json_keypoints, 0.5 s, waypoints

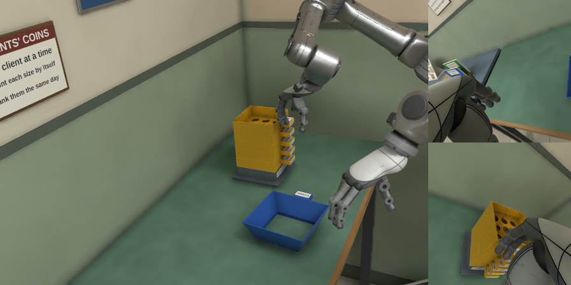R 552 -241 242, 0 0 -100, 34 -94 0, 57, tips 13 14 134, 25 88 135, 7 88 135, -11 44 71. L 581 217 239, 0 0 -100, -100 0 0, 104, tips 9 10 133, 25 -112 135, 6 -113 135, -11 -113 131. Base. Camera 1003 924 807, -16 -89 -44, -97 22 -10
{"right": {"points": [552.3, -241.7, 362.2, 538.7, -205.2, 242.3, 565.3, -277.7, 242.1], "thumb": [12.7, 14.4, 133.8], "index": [25.5, 87.8, 135.2], "middle": [6.9, 87.9, 135.0], "ring": [-10.8, 43.9, 71.3]}, "left": {"points": [581.6, 216.5, 359.4, 519.5, 216.6, 239.6, 643.2, 216.6, 239.2], "thumb": [8.8, 9.9, 133.1], "index": [24.9, -112.5, 134.8], "middle": [6.5, -112.6, 135.3], "ring": [-11.4, -113.3, 131.3]}, "base": [0.0, 0.0, 0.000]}

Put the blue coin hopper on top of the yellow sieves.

{"right": {"points": [564.8, -157.0, 257.6, 583.4, -123.0, 137.8, 546.5, -190.5, 137.5], "thumb": [12.8, 15.1, 133.8], "index": [25.3, 87.6, 134.9], "middle": [6.8, 88.0, 134.8], "ring": [-10.8, 44.0, 71.0]}, "left": {"points": [581.1, 216.5, 359.7, 519.1, 216.6, 239.8, 642.8, 216.6, 239.6]}, "base": [0.0, 0.1, 0.000]}
